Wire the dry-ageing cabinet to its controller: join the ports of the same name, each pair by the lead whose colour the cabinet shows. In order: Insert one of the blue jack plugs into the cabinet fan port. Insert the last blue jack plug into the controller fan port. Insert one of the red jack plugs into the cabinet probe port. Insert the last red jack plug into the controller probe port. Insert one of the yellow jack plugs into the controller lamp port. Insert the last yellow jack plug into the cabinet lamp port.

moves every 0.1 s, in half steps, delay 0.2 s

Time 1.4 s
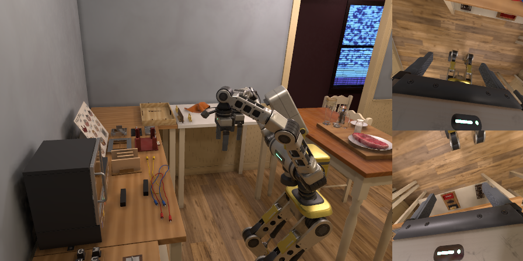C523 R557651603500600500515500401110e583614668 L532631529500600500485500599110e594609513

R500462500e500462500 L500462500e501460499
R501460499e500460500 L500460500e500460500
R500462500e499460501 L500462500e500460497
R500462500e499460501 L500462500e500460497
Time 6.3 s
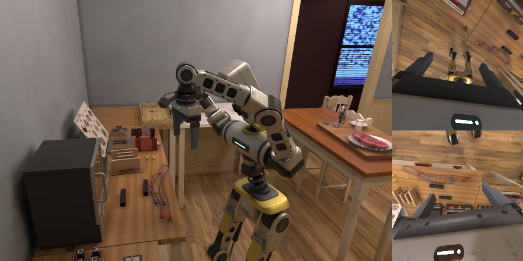C523 R492618538500600499548500413110e493579609 L494598460500600500451500587110e559573466

hold
hold
hold
R491518503502510496460
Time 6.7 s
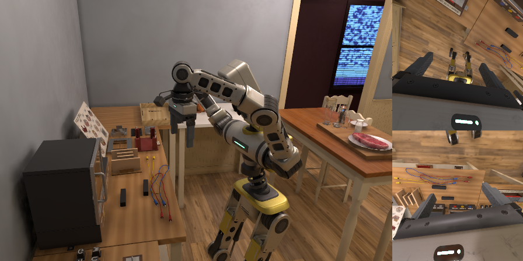C523 R492618540500600500546500411110e494579611 L492598462500600500454500589110e557573467

R481542504505522490460
R467576506506538480460
R454602507506554475460e464536506
R447616511505562470460e463544510
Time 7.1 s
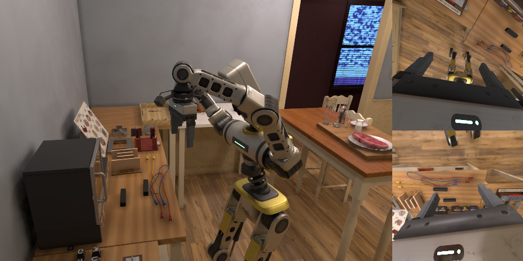C523 R490623541504600501539500408077e493580611 L492598462500600500454500589110e558573467

R447620511501564469480
R447620511498564469500e451584530
R447620511494564470500e454602538
R446622510490564471500e467604547
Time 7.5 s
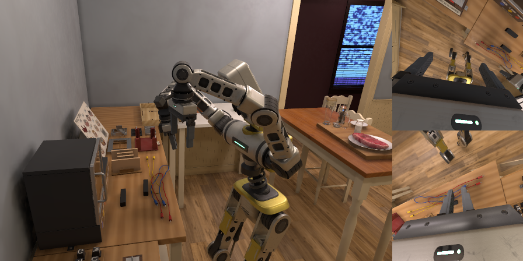C523 R479647542526597498495499400018e484591613 L492598462500600500454500589110e558573467

R446620510485564473500e481600548
R447620511482564475500
R449620510481562477500
R450612508478558479500
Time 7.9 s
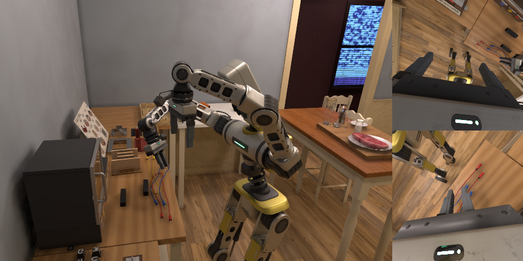C523 R467674545542587474448500415018e476613622 L492598462500600500454500589110e558573467

R454598507478554485500
R467570506483540491500
R479542504489524497500
R490518501
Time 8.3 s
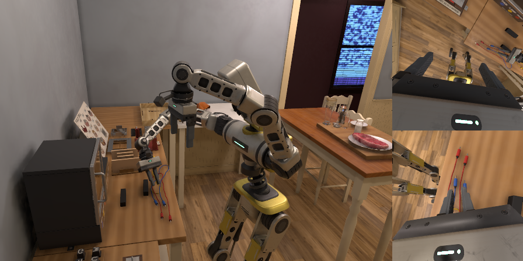C523 R457700547536574444416501446018e477630630 L492598462500600500454500589110e558573467

R497504500499502501500
hold
R501498499500500500500
R502500496e497492494
